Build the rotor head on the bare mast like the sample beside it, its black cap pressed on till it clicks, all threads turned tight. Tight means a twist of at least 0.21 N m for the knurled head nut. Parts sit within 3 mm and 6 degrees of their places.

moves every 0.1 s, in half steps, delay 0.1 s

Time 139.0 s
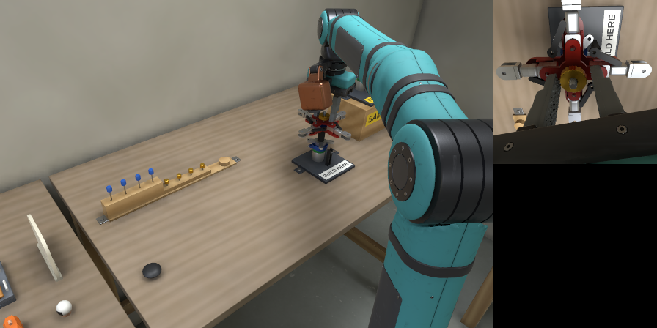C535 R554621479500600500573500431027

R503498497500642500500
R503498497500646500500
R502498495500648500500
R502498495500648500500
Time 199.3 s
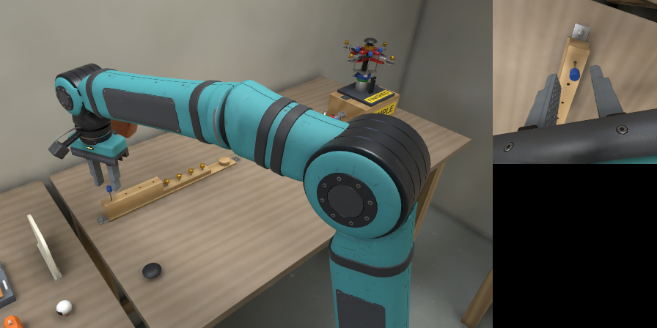C535 R426636420500600500406500535034

hold
R502500499
R503498501500502500466
hold
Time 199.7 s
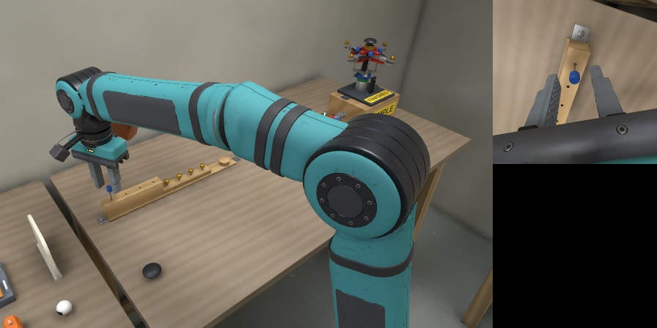C535 R425637420500600500406500535024

hold
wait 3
R504484498
R504468498
R504448498
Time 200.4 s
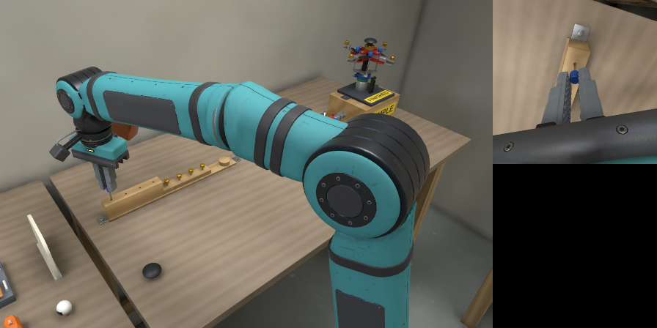C535 R425636421500600500407500536010

R502434499
R502418499
R503402501
R508392503
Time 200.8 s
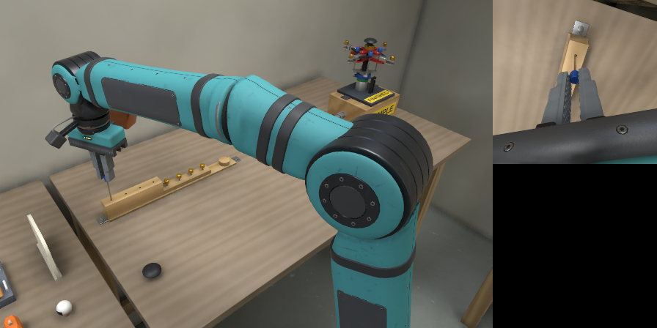C535 R426626421500600500407500536010

R517386508
R531392514
R547400520500498500500
R563414528
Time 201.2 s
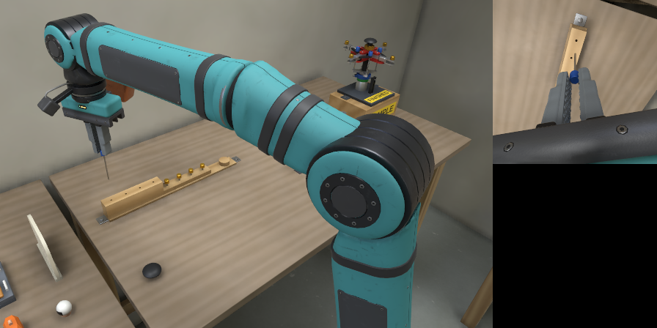C535 R428608422500600500407500536010

R577426538
R594440547
R609452556
R628466563
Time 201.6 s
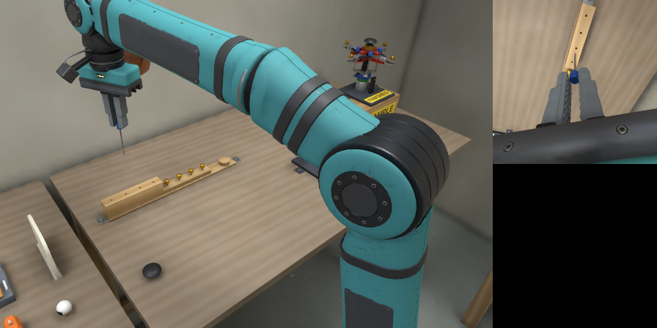C535 R440597428500600500406500535010

R639478568501498497500
R648488573
R651492576
R654496577
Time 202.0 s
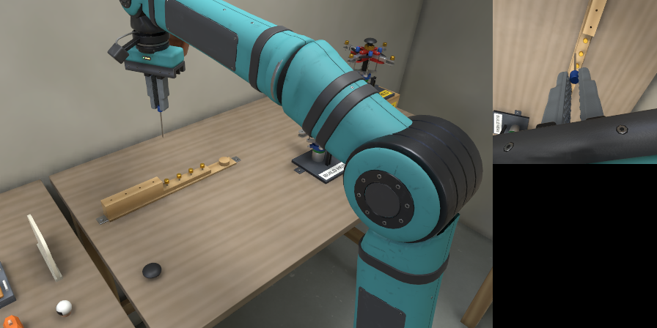C535 R462593439500600500406500535010

R654498577
R654498577
R651498576501498497500
R652498578
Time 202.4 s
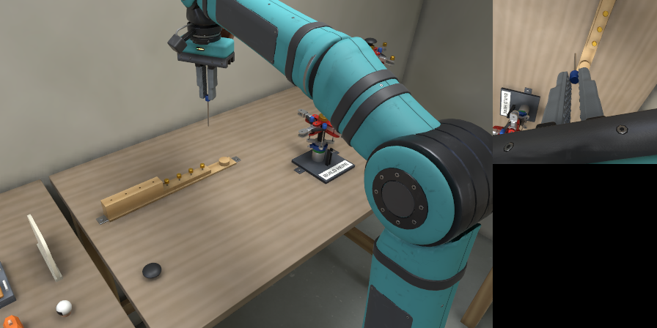C535 R486593452500600500406500534010

R651498576
R654498577
R654500577502498499500
R654500577
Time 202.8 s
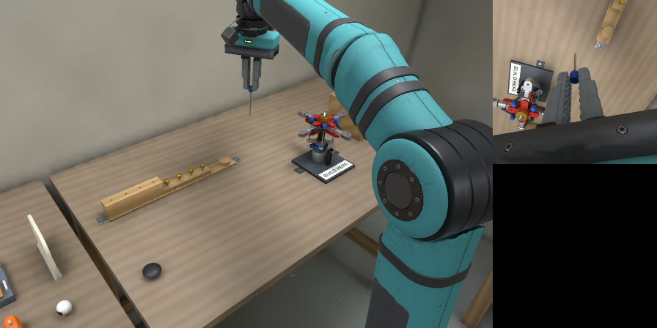C535 R511593464501600500406501534010

R651502576
R651508576
R648516573501498497500
R635526568
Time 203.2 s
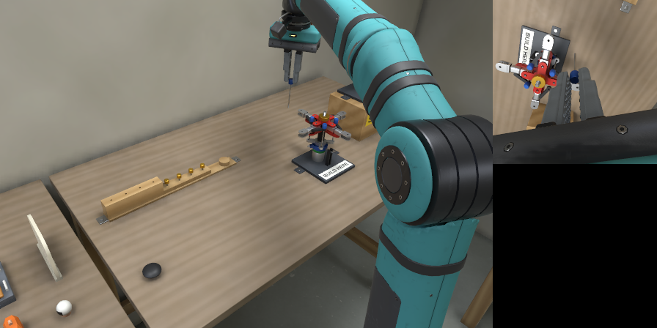C535 R535594477500600500406500533010

R614534558
R580544540
R551548525
R524534509
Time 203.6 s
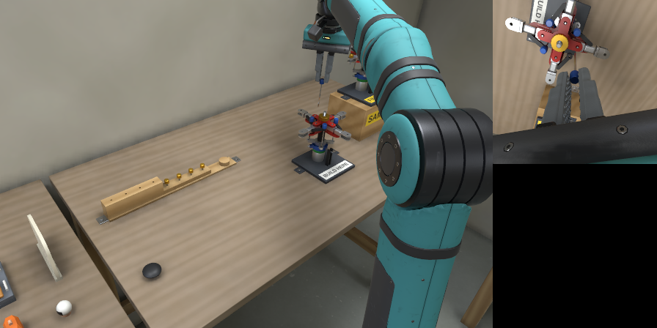C535 R553600486501600500405501532010

R510518502
hold
hold
hold
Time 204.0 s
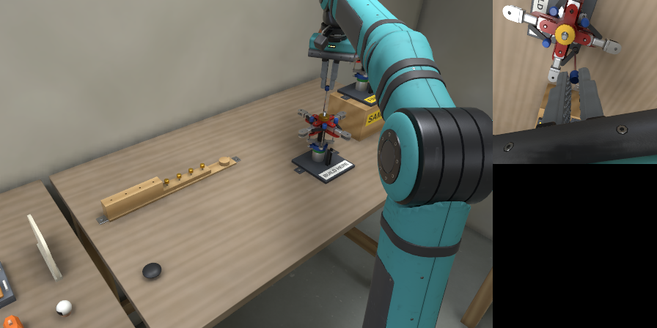C535 R555604487501600500405501532010

hold
hold
R498496496
R498496495
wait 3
